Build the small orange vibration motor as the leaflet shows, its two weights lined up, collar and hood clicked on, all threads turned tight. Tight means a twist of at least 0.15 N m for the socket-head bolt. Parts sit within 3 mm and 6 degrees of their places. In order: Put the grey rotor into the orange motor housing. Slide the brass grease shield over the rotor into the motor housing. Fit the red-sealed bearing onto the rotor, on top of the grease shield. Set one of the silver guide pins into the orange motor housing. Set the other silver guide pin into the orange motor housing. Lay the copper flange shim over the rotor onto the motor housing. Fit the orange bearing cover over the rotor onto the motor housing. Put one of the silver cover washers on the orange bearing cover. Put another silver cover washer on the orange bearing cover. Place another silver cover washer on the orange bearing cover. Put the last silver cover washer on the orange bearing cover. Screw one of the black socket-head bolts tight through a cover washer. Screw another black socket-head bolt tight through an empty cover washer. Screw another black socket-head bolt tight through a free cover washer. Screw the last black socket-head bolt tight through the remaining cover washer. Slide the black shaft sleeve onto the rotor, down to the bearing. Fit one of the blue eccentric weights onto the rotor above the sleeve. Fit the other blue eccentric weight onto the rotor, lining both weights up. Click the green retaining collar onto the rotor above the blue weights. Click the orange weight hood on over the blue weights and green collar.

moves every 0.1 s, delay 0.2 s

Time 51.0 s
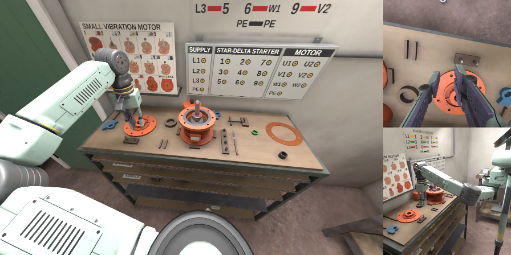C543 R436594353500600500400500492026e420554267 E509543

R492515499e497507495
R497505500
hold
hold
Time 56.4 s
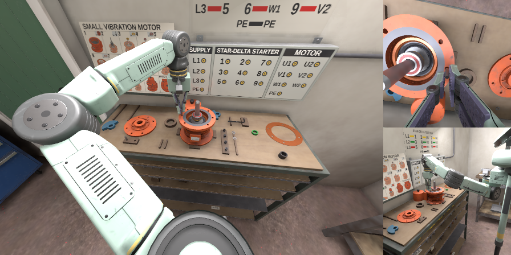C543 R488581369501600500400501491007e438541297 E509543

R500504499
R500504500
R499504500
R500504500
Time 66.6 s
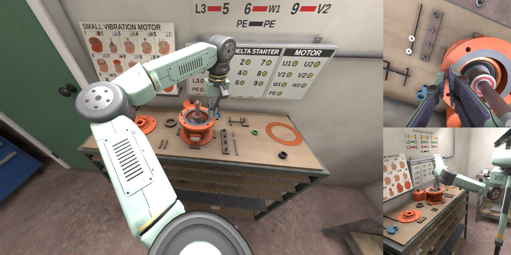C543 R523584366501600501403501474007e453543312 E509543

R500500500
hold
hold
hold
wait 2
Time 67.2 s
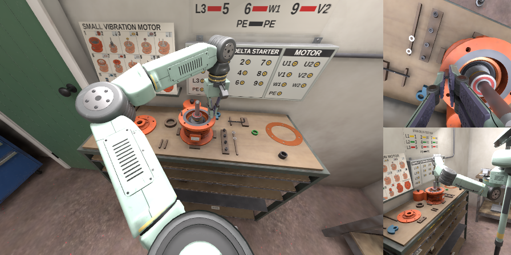C543 R523584366501600500403501474007e453543312 E509543

R500500500500500500510
hold
hold
hold
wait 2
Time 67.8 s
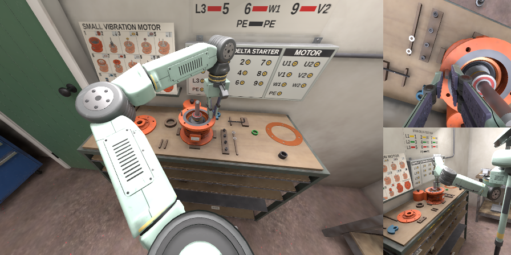C543 R523584366501600500403501474017e453543312 E509543

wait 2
R500493500
R500486500
R500483500
R502483500500498500522
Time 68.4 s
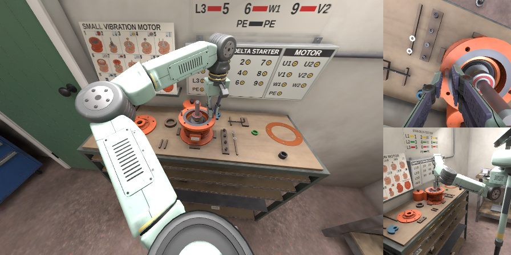C543 R523581366501600500403501475017e453541312 E509543

R510484499500491500500
R521486498500484500500
R536492497500477500500e526491512
R548497496500473500500e534497519
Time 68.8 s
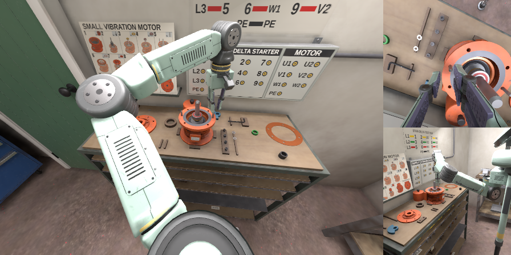C543 R528574366501600501407502463032e458537313 E509543

R553501496500472500500e538497519
R554501496500471500500e541501520
R555502495500470500500e542501517
R554506495500470499500e542499513
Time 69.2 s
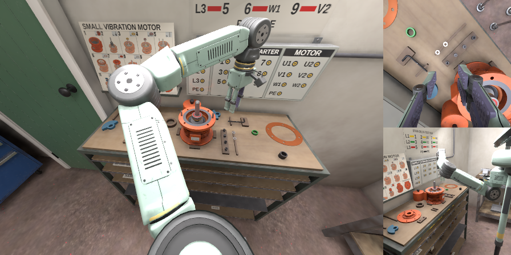C543 R550573364501600500431501428039e474536321 E509543

R553509495500470499500e542506513
R553513495500470499500e543508512
R551518496500471500500e542506508
R550520496501470500500
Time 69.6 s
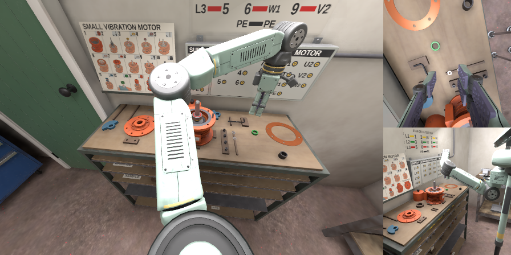C543 R573577363500600500469500405039e493537327 E509543

R548521496501471499500
R549523496500471499500
R550524497500471499500
R549524497501471500500
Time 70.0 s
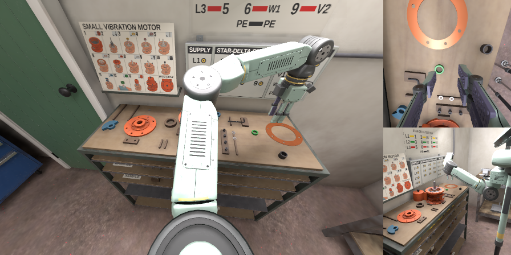C543 R595586361500600500513500401039e512540329 E509543

R549523496501470500500
R550524496501470499500
R549524497501471499500
R546523497500472499500
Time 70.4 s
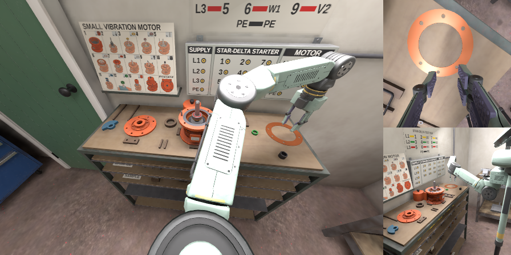C543 R617597360499600500554500416039e534546327 E509543

R536523497500478499500
R524523499501485500500
R512514501
R504505500501498499500
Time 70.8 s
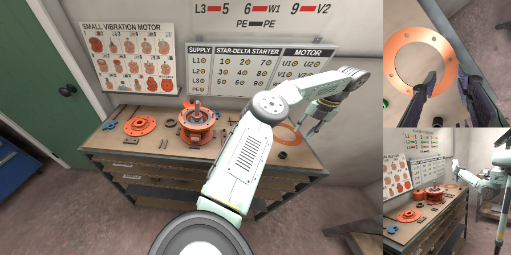C543 R632606359499600500579500438039e551554321 E509543

hold
R499499501
hold
R500502500500500500496
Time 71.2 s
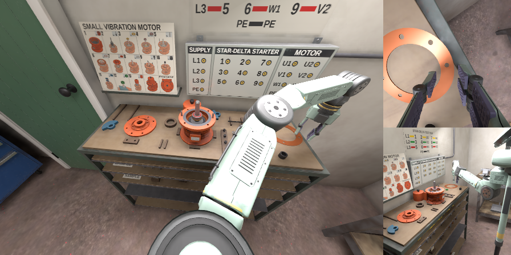C543 R633608359500600501580500440039e552554321 E509543

R500509500500499500500
R500517500499497500500
R500516500
R500511500
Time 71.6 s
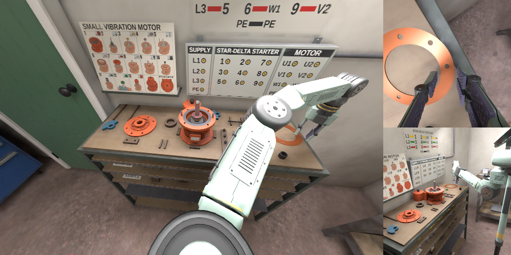C543 R634611359500600500581500441035e552556321 E509543

R500504500
R501501500
R506501496
R511501492
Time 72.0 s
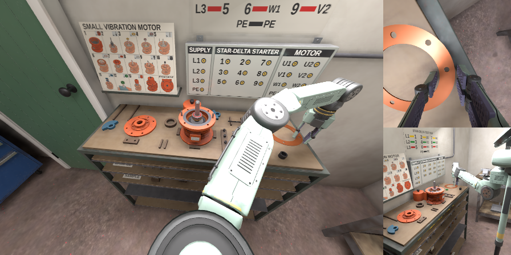C543 R634614359500600500581500442035e552557322 E509543

R516501488
R519503486
R519503485
R519503485
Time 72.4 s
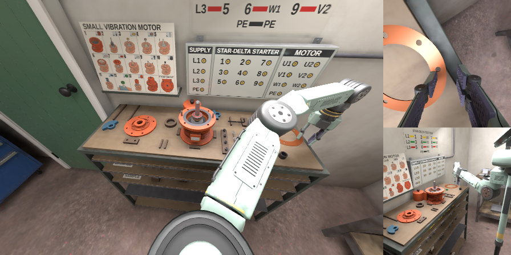C543 R639613355499600500581501442035e558558318 E509543

R518503486
R515503489
R508500495
hold
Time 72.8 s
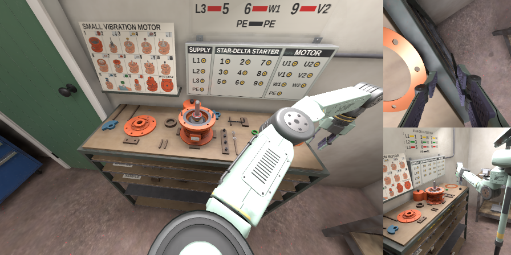C543 R646614350499600500581500442035e564560313 E509543

hold
hold
R500493500
R499487501500500500504
R493487505500499500500
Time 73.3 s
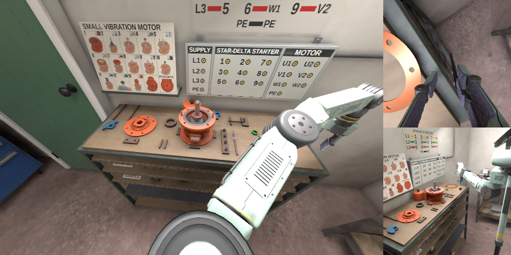C543 R647614349500600500581500442035e565560312 E509543

R486490511500498500500
R479489519500497500500
R476488521500497500500
R480495517500497500500
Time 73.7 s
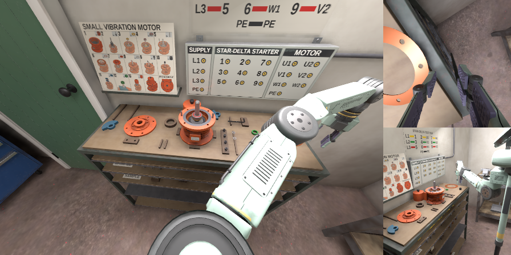C543 R643608352500600500582500443039e561556315 E509543

R486503512
R494506505
hold
R500500500
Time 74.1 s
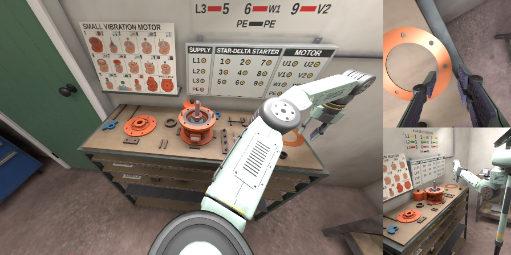C543 R635607359500600500584500446039e555555319 E509543

hold
R500502500500500500496
R500509500
R500516500
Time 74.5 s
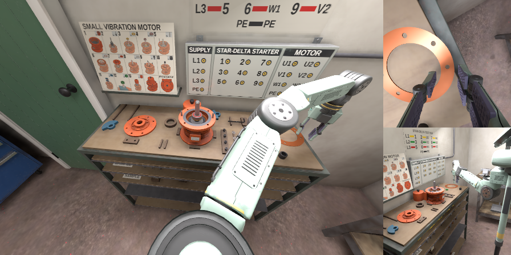C543 R635608359500600500584500446039e555555319 E509543

R500517500
R500512500
R500506500
hold
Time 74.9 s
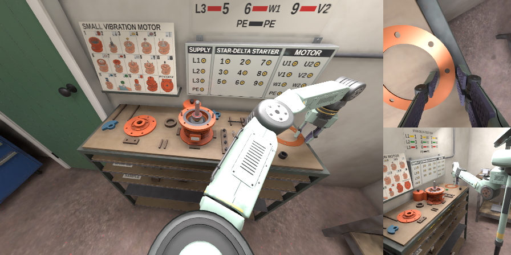C543 R635614359500600500584500446035e554558321 E509543

hold
R505503496
R511503492
R516503489500500500500
R518504488
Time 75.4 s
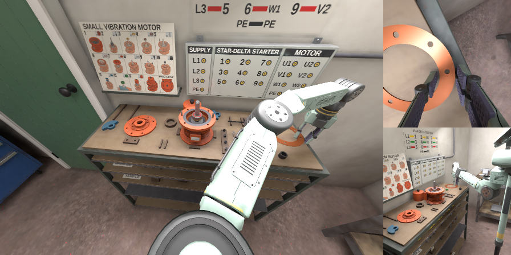C543 R636614358500600500584500446035e556558319 E509543

R518505488
R518504488
R516505489
R514504491
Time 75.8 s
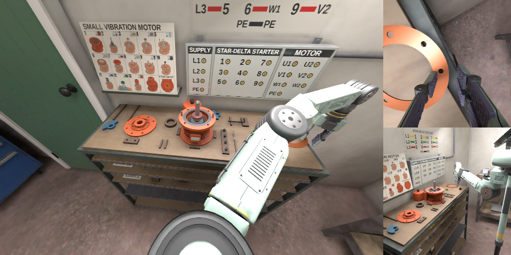C543 R643613354499600501584501446035e564560314 E509543

R510504494
R505504497
hold
hold
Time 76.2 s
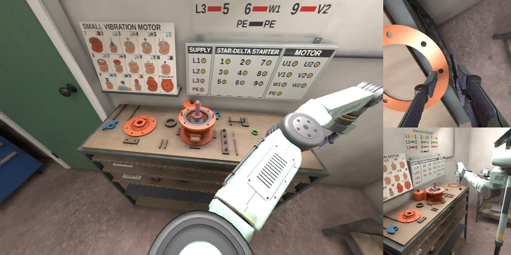C543 R647614351499600500584501446035e568561310 E509543

R501497499
R501491500500500499504
R499486501
R495484503
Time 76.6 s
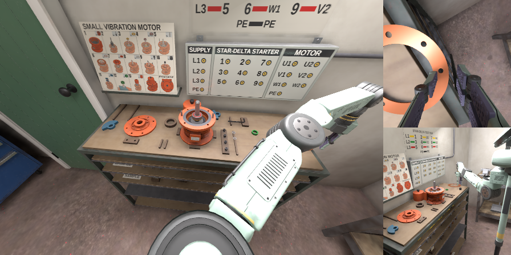C543 R647613351499600500584501446035e568560310 E509543

R494488504
R494495504
hold
hold
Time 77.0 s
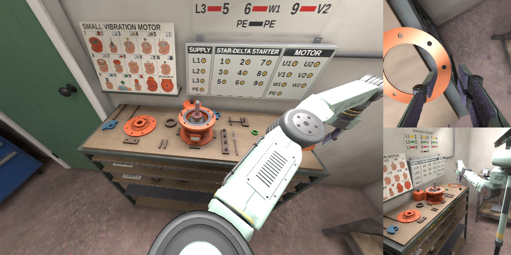C543 R646607352500600501584500446039e566558311 E509543

hold
R500509500500499500496
R500517501499498500500
R500518501
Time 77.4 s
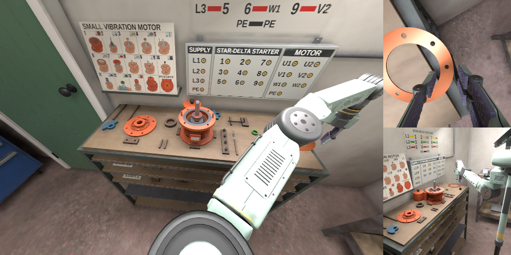C543 R645608352500600501584500446039e565558312 E509543

R500513500500499500500
R500506500
hold
hold
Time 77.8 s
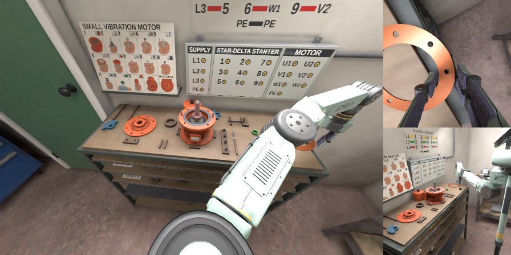C543 R645614353500600500586500448035e564560313 E509543

R504502497
R509502495
R507501496
hold
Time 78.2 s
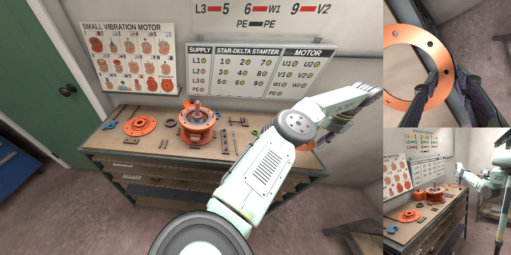C543 R646614352500600500586500448035e567561311 E509543

hold
R501500500
hold
hold
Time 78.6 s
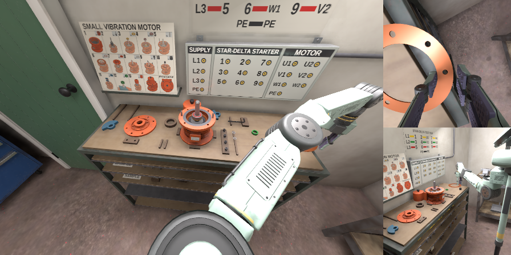C543 R648614351500600500586500448035e567561310 E509543

R498500500
R497501501
hold
hold
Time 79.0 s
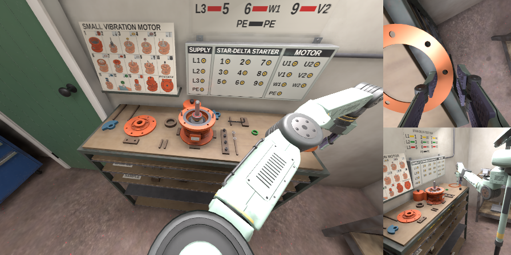C543 R647615351500600500585500448035e566561311 E509543

hold
R500500500500500500474
hold
hold
hold
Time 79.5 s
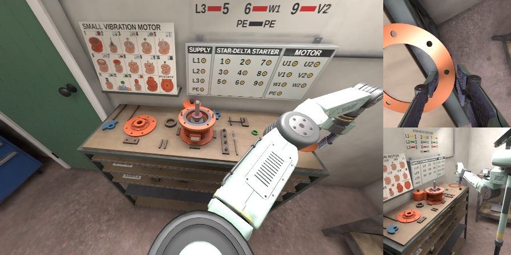C543 R647615351500600500586500448032e566561312 E509543

hold
hold
hold
hold
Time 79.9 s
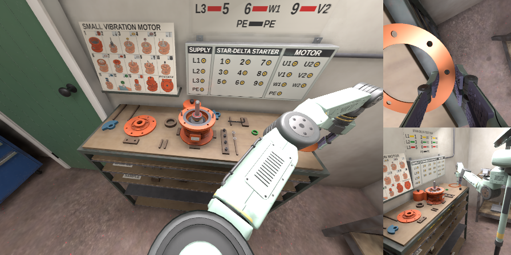C543 R647615351500600500585500448027e566561312 E509543

hold
hold
R500494500
R498488500
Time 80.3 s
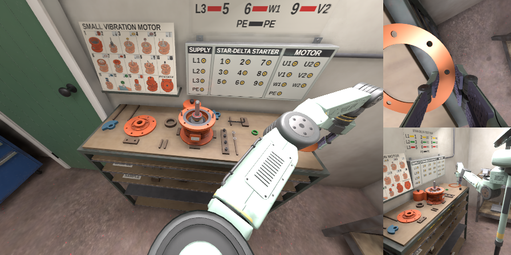C543 R647615351500600500585500448027e566561312 E509543

R487484500500501500500
R473483501500503501500
R460479502500504501500
R453476501500505501500
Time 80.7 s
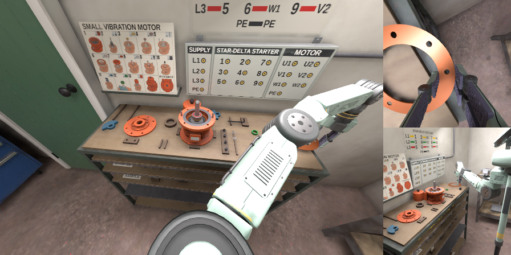C543 R643610351500600500585500447027e558556317 E509543

R450474500500505501500e444472520
R451474500499505501500
R450474501499505501500e450485513
R450474501499505501500e451490511
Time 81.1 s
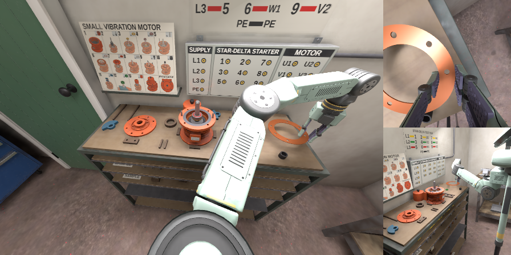C543 R624600351501600501581500441027e534545326 E509543

R452474501500505501500e454489506
R453473500500506501500e456492504
R452472500500505501500e458497503
R451472501499505501500
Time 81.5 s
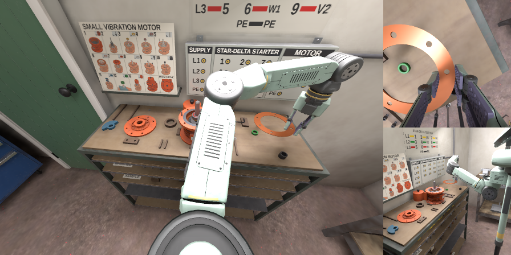C543 R603589351501600501576500435027e513541329 E509543

R452472501499505501500
R453471501500505501500
R453472501500505501500
R452473501500505501500
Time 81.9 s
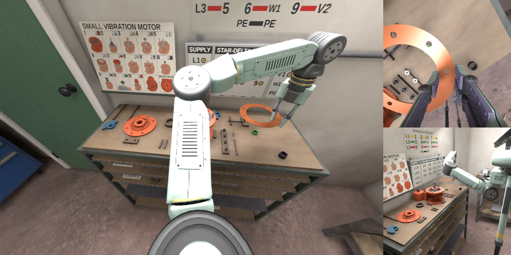C543 R582577351501600500571499430027e495537327 E509543

R450475501500506501500
R450478500500506501500
R448483500499505501500
R447487501499505501500
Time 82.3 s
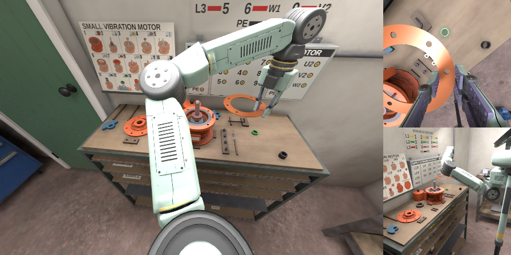C543 R561566351501600500565500424027e478534322 E509543

R445492502500505501500e459502481
R445496501500505501500e460504480
R445498501500505501500e462508481
R448500501500505501500
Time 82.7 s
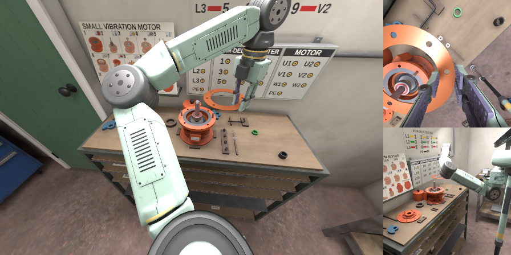C543 R538562351501600500560500420027e461536314 E509543

R458505501500504501500
R471510500500503501500e479506485
R486507500e489499489
R496502500
